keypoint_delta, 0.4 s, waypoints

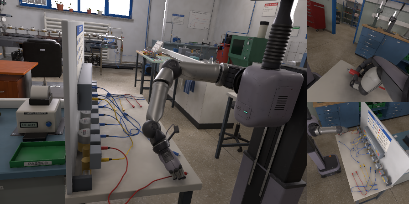R 155 490 640, 50 85 14, 27 0 -96, 1, tips 14 28 90, 16 47 91, 5 37 58, -8 34 52. Base. Camera 1352, 3 32 95, 99 -10 0

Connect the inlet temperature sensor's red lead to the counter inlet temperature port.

R501465499502500497499499505t502516492i503485490m500500497r500500497 B500500500
